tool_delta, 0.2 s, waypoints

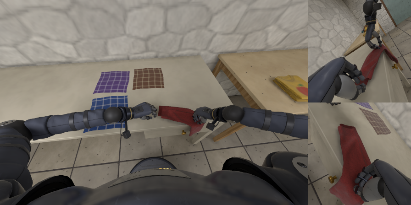R 262 575 263, 6 99 -9, -55 11 83, 4, tips 15 38 124, 21 57 125, 4 56 125, -12 53 122, -28 55 110. L -11 526 271, 38 91 18, -82 42 -38, 7, tips 15 -37 124, 21 -58 125, 4 -58 125, -12 -60 122, -28 -62 109. Base. Head -5 55. Camera 1393, 0 82 57, 100 0 0

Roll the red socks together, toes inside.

R499501501500500500501t500500500i500500501m500500500l500500500 L500500500500500500504t500503501i500498501m500499501r500499500l500500500 B500500500
